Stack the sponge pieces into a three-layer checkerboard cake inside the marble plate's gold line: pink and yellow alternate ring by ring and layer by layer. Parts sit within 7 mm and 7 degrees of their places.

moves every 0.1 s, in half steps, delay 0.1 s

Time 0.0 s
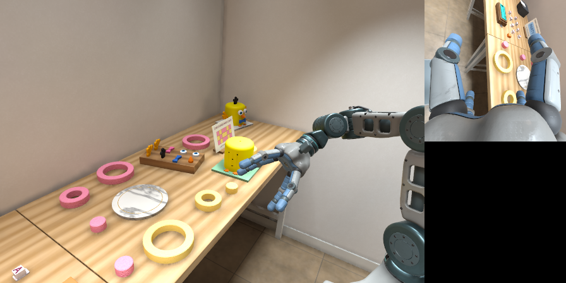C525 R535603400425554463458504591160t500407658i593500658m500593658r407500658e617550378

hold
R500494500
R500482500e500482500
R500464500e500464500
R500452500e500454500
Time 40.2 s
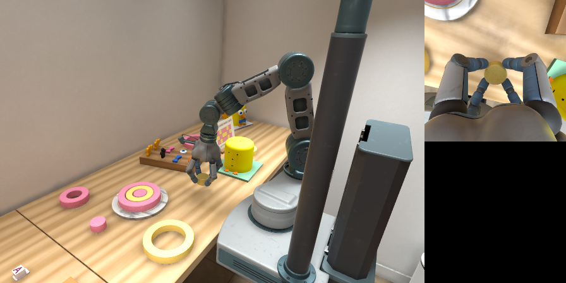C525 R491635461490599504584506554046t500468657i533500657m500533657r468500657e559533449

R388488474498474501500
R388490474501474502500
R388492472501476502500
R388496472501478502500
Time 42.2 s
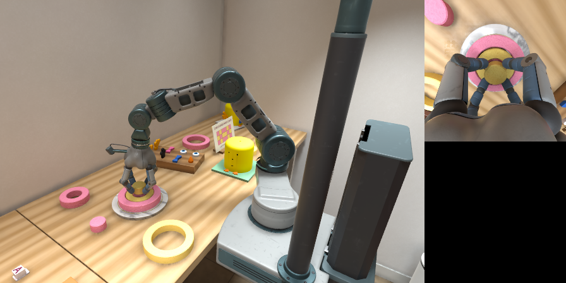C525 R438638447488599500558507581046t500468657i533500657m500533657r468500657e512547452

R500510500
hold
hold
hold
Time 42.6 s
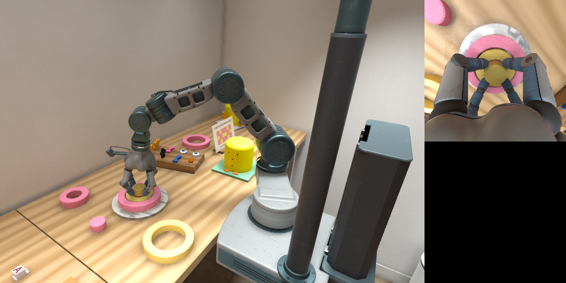C525 R438639447488599500558507581046t500468657i533500657m500533657r468500657e512547452

Rt500497501i502500501m500502501r497500501
R502498499t500483502i516500502m500516502r483500502
R502496499t500468501i531500501m500531501r468500501
R500494500t500467500i534500500m500534500r466500500
R500490500i524500499
R498484501t500490499
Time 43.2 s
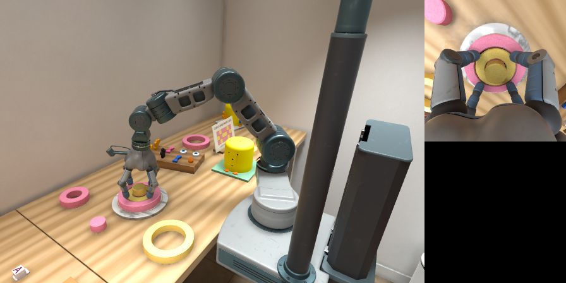C525 R438638447488599500558507581099t500440659i558500659m500558659r443500659e512547452

R498466501501500510500t500497499r495500499
R490450501501502516500
R463450500499506513500
R425464501500508506500
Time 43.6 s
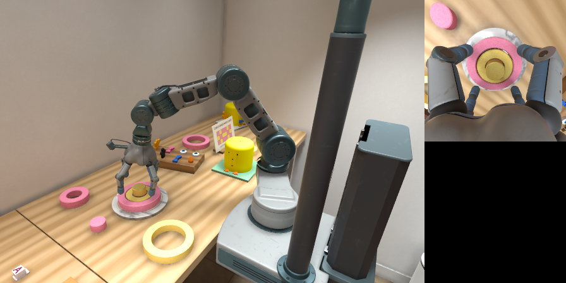C525 R437632447482598500558510581121t500430658i569500658m500570658r431500658e516544452

R402486501499510513500
R399500502499512525500e455528496
R401508503498514530500e462532496
R399516502498514523500e446536494
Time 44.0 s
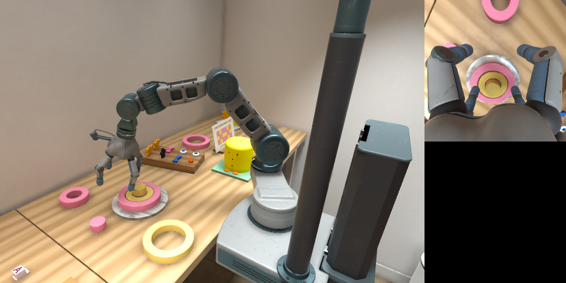C525 R416627447470595501563519575121t500430657i570500658m500570658r430500658e505549451

R392524500498514507500e410548492
R392526502497514488500
R395530503495514474500
R401534501495512468500e346588479
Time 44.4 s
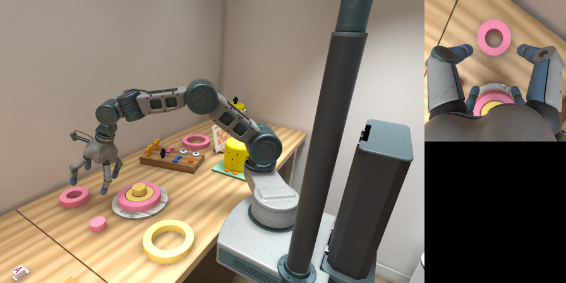C525 R394632447471596502571520568121t500430657i570500658m500570658r430500658e480561449

R419534500498508470500
R438530501499506475500
R461524501500504485500
R479520500
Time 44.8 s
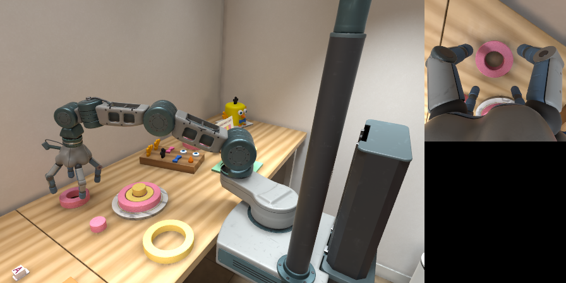C525 R379639447492600501577506563121t500430657i570500658m500570658r430500658e456577443

R492510502500502500500
hold
hold
hold
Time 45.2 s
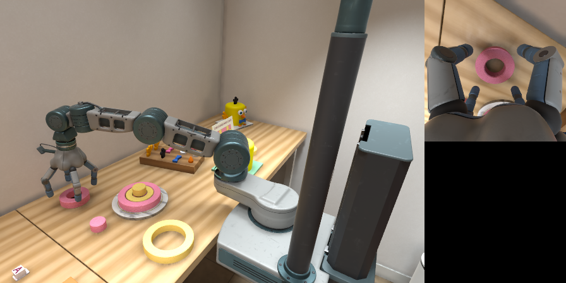C525 R378641447493600501578505563121t500430657i570500658m500570658r430500658e454578442

R501500502
hold
hold
R500512500t500505500i496500500m500496500r505500500
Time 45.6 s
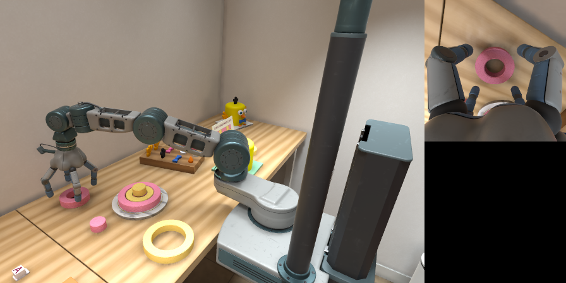C525 R378641447493600501578505563121t500430657i570500658m500570658r430500658e454578442

R502524501
R502534501t500505500i496500500m500496500
R502536499t500505500i496500500m500496500r505500500
R500528500t500505500i495500500m500496500r505500500
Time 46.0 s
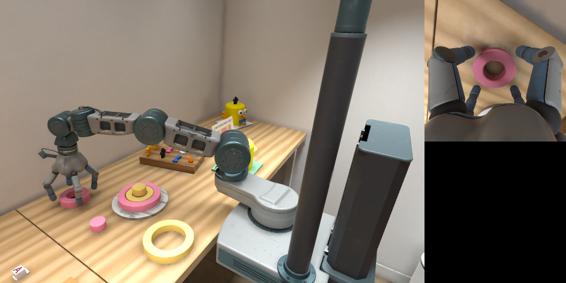C525 R378646447493600501578505563112t500435657i566500658m500566658r435500658e455579443

R500518500t500505500m500496500r505500500
Rt500505500i495500500m500495500r505500500
R500502500t500505500i495500500m500495500r505500500
Rt500505500i495500500m500495500r505500500
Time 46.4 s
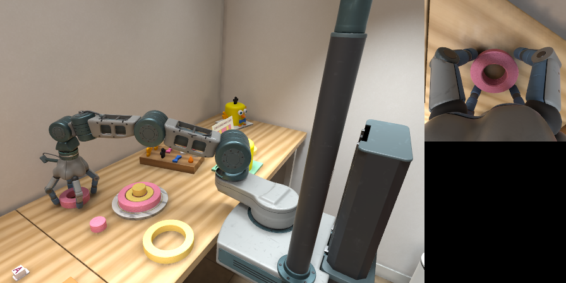C525 R378650447493600501578505563101t500441657i561500658m500562658r440500658e455581443

Rt500505500i495500500m500495500r505500500
Rt500505500i495500500m500495500r505500500
Rt500501500i499500500m500499500r501500500
Rt500501500i498500500m500497500r503500500
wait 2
R502488499
R506474498
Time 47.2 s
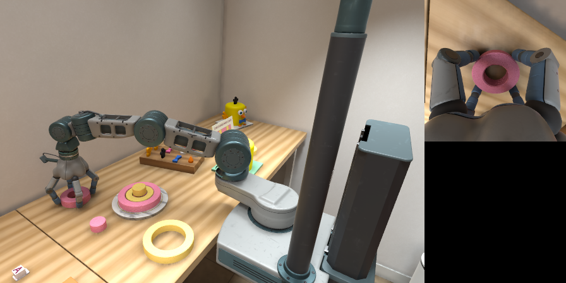C525 R378650447493600501578505563095t500444658i557500658m500558658r443500658e455581443

R523458500500496500500
R542448501500494500500
R567440502500492500500
R589440499500488500500e586434525
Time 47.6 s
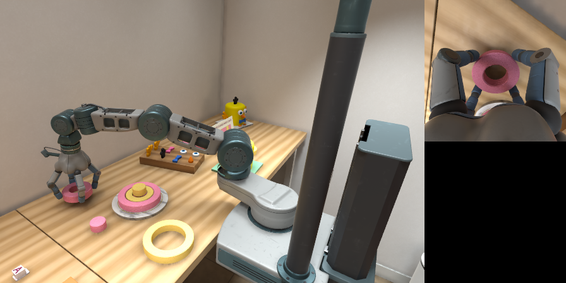C525 R382642447493600501576505564095t500444658i557500658m500558658r443500658e459574445

R603444498500486500500e601438525
R610450498499486498500e602436521
R612458497499484498500e607436517
R612466497499484498500
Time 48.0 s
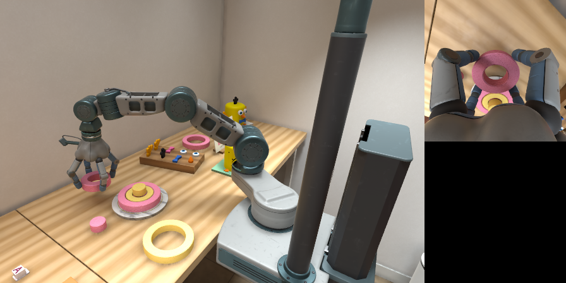C525 R405629447492600501569505572095t500444658i557500658m500558658r443500658e485557450

R614474499498486499500m500498500
R612484499497488497500
R599500499499490496500
R579514498499492498500
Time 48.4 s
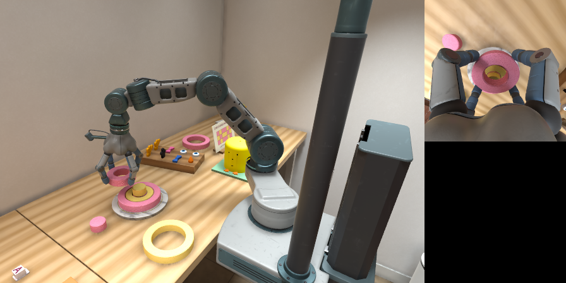C525 R429625447492600499561506579095t500444658i557500658m500558658r443500658e507546452

R548522499499494498500
R523522500
R506514498
hold
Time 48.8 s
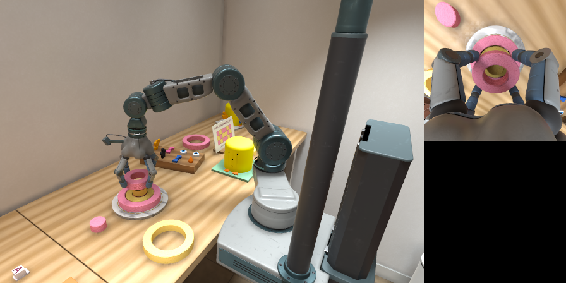C525 R438629447492600499559505581095t500445658i557500658m500558658r444500658e512545452

R500500500
hold
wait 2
R501506502
R501512502
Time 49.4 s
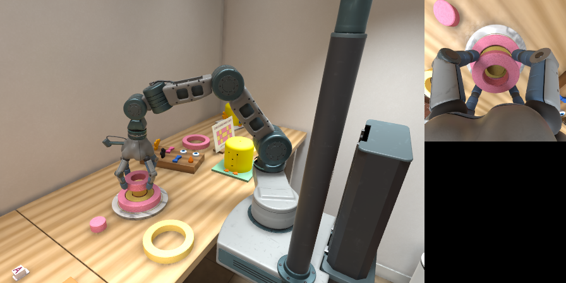C525 R438629446493600499559505581094t500445658i557500658m500558658r444500658e512545452

R500518500
R500520500
R500524500
R500526500
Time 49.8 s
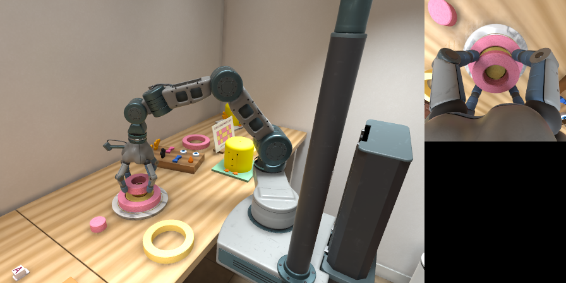C525 R438633447493600499559505581094t500445658i557500658m500558658r444500658e511546452

R500524500
R500522500
R502514499
R500508500
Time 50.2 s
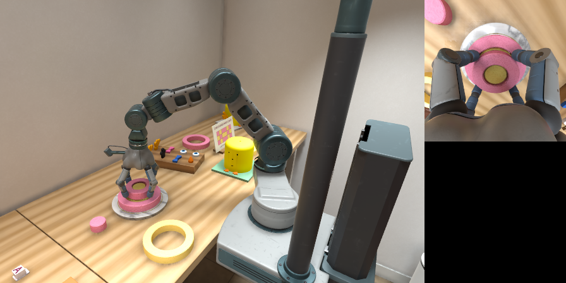C525 R438639447493600499559505581094t500445658i557500658m500558658r444500658e509547452

R500502500
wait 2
Rm500499500r501500500
R500498500i499500500
R500496500t500499500i501500500m500501500r499500500e504508499
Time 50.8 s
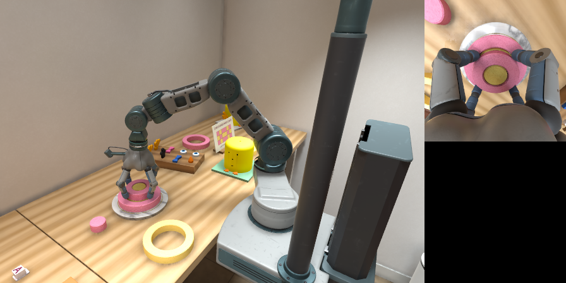C525 R438639447493600499559505581094t500445658i557500658m500558658r444500658e509548452

R500494500t500496500i504500500m500504500r497500500e504508499
R502490499t500494500i506500500m500506500r494500500e506496500
R500484500501500502500t500483500i516500500m500516500r484500500e508492500
R503468495501498510500t500474500i526500500m500526500r474500500
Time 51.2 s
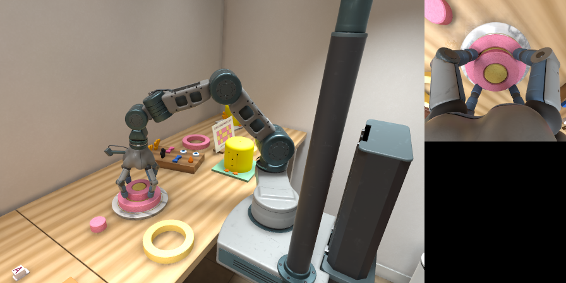C525 R438637447492600499559505581103t500440658i561500658m500562658r440500658e510548452

R511452487500496523500t500471500i529500500m500524501r473500501
R531458462500490529500i522500499m500519500r480500500
R549472438500482529500t500489499m500511499r487500499
R559486421500474523500
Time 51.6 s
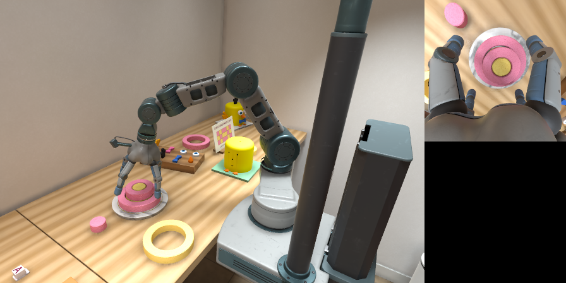C525 R441630441477597498553514584160t500409658i591500658m500589659r411500659e521542451

R561494416501468516500m500503499
R557502417500466506500e541476492
R554506420501466496500e514480498
R550512421504466486500e489486497
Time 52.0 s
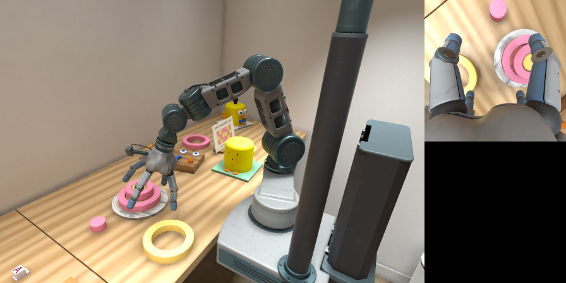C525 R454628424468594492531518593160t500406657i594500657m500593658r406500658e536536447

R552516421507466481500
R552524421508468477500
R551530425510472476500e454504476
R541536438512478476500
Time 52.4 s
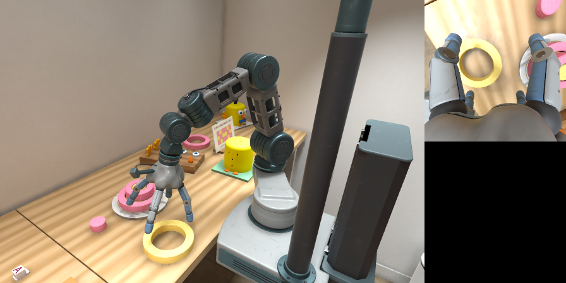C525 R467634405485599492508509599160t500406657i594500657m500593658r406500658e530535443

R527536455512484478500
R516530475506490486500
R507524490503494495500
R501514498
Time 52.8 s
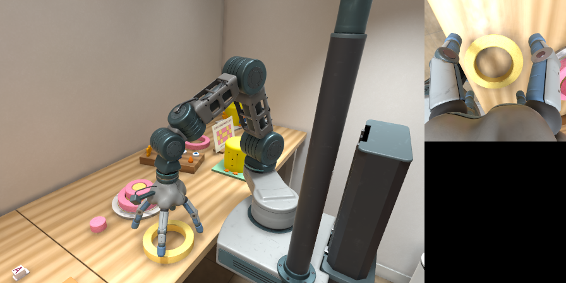C525 R471640399496600498500502600160t500406657i594500657m500593658r406500658e522537438

hold
hold
hold
R500512500t500506500i495500500m500495500r505500500
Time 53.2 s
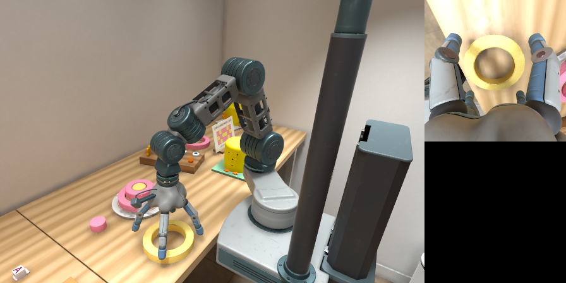C525 R471641399496600498499502600160t500406657i594500657m500593658r406500658e522537437

R501524498
R501534498t500505500i495500500
R501536498t500505500i495500500m500496500r504500500
R500528500t500505500i495500500m500496500r504500500
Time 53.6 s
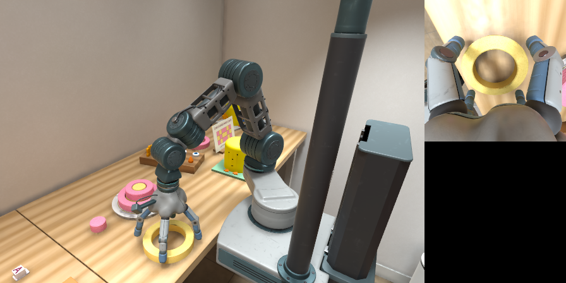C525 R471647398496600498499502600156t500413657i587500658m500588658r412500658e519539435

R500518500t500505500i495500500m500496500r504500500
Rt500505500i496500500m500496500r504500500
R500502500t500505500i496500500m500499500r504500500
Rt500501500i498500500m500498500r501500500
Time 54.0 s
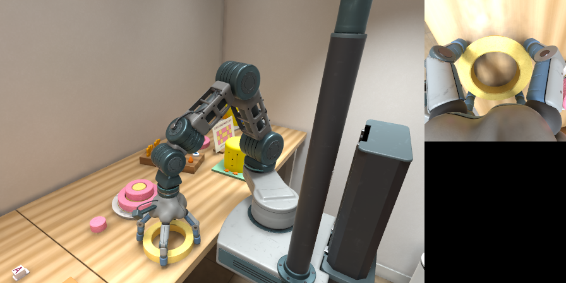C525 R471650398496600498499502600147t500418657i583500658m500584657r416500658e518539435

Rt500502501i497500501m500496501r502500501
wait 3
R500490500
R498480501500502500500
R494462508500506500500
R488448518500510500500
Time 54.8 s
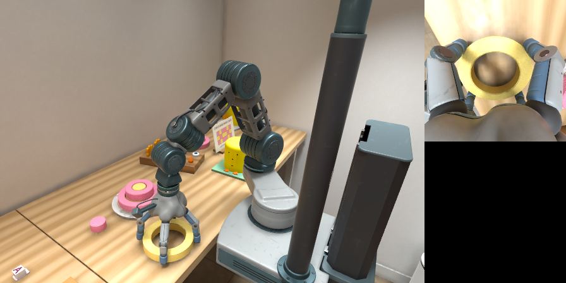C525 R471648398496600498500502600146t500419658i583500658m500584658r416500658e519539435

R475436536500516500500
R463434552500522500500
R455440567500526500500
R449450575500530500500
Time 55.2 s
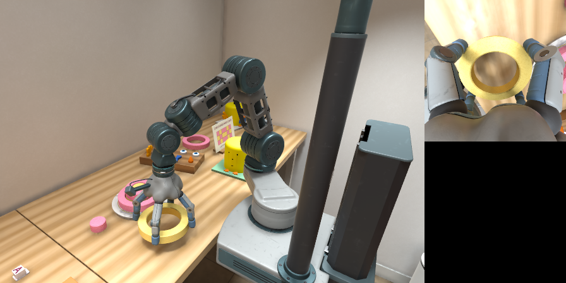C525 R466635405496600498511503599146t500419658i583500658m500584658r416500658e523536441

R446458580500532500500
R443466583502534499500
R441474583502534499500
R441482583500532500500
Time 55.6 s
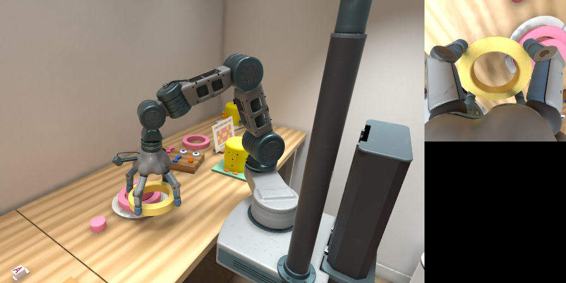C525 R453625424495600499536503593146t500419658i583500658m500584658r416500658e520536447

R443492585500528500500
R446500582502524499500
R454514565502520501500
R464524548501514502500e473524514
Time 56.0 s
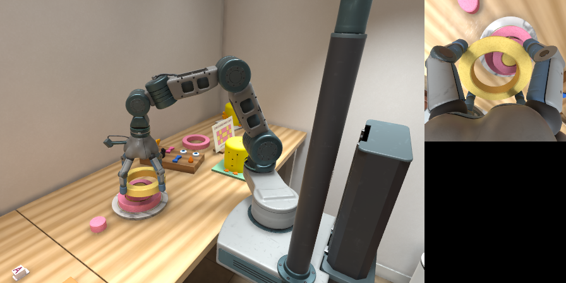C525 R443624440496600499552503585146t500419658i583500658m500584658r416500658e514538450

R481524528501508502500e486520508
R494520514501504502500e490508503
R497512503
hold
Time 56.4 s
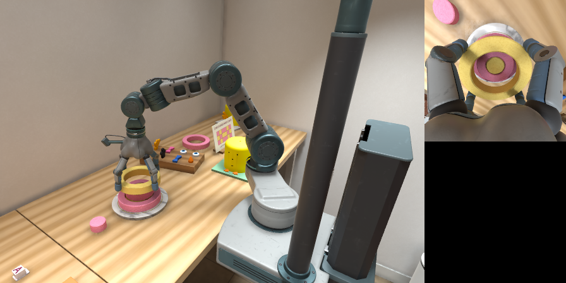C525 R438629447495600500559503581146t500419658i583500658m500584658r416500658e509542452

R502500499
hold
hold
hold
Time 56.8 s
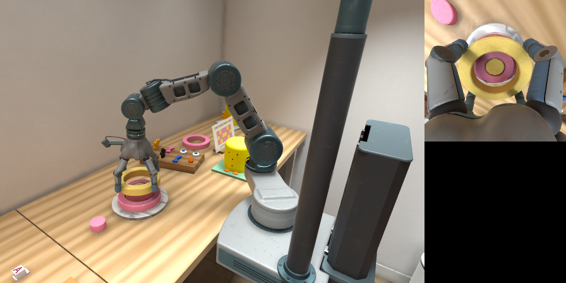C525 R438629447495600500559503581146t500419658i583500658m500584658r416500658e509542452

R500506500
R500512500
R500518500
R500520500
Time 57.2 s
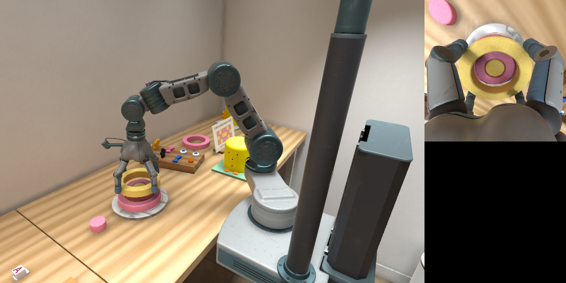C525 R438631447495600500559503581146t500419658i583500658m500584658r416500658e509542452

R500524500
R500526500
R502524499
R502520499
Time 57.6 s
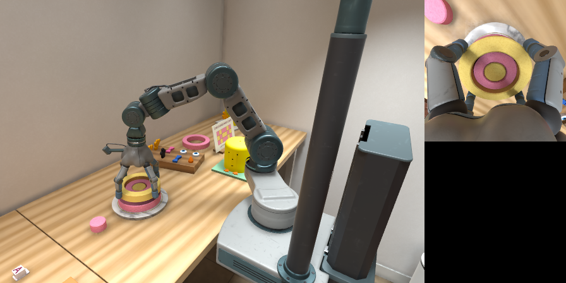C525 R437636447495600500559503581146t500419658i583500658m500584658r416500658e507543452

R500512500
R498506501
R500502500
hold
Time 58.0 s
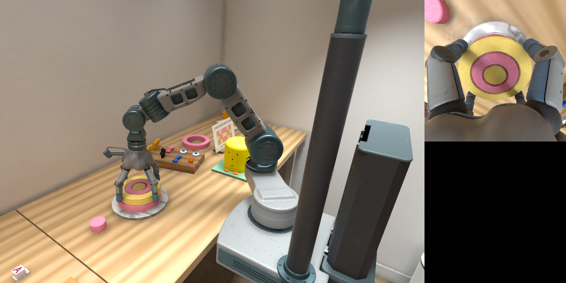C525 R438639447495600500559503581146t500419658i583500658m500584658r416500658e506544452

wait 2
Rt500501500i499500500m500498500r502500500
R500498500t500501500i501500500m500499500r501500500
R500496500t500498500i502500500m500502500r498500500
R500494500t500495500i504500500m500505500r495500500
R500486500t500490500i508500500m500509500r492500500
R500476500m500506500r495500500
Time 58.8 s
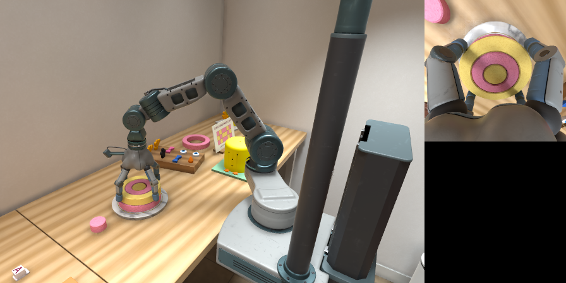C525 R438638447495600500559503581150t500417658i585500658m500586658r414500658e506544452

R500466500
R500462500
R500472500
hold
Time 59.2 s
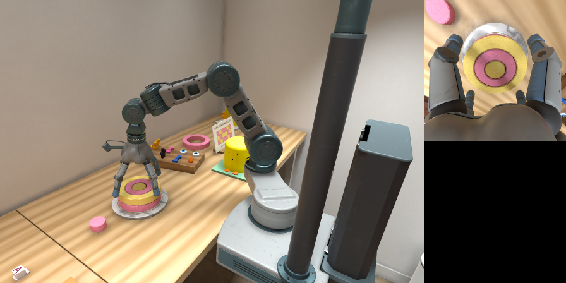C525 R438631447495600500559503581160t500408658i592500657m500592657r408500658e509542452

hold
hold
R498492499t500512500i488500500m500488500r511500500
R496480495501498502500
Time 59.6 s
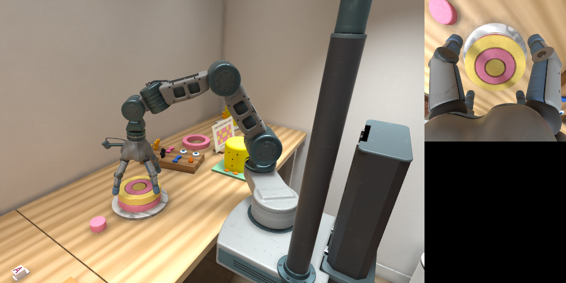C525 R438630447495600500559503581160t500409658i592500658m500592657r409500658e509542452

R490468486501494510500t500511500i489500500m500489500r510500500
R482460472500490521500t500510499i490500499m500489499r510500499
R470460452499484527500t500511500i489500500m500489500r510500500
R459466435500478529500t500511500i489500500m500489500r510500500
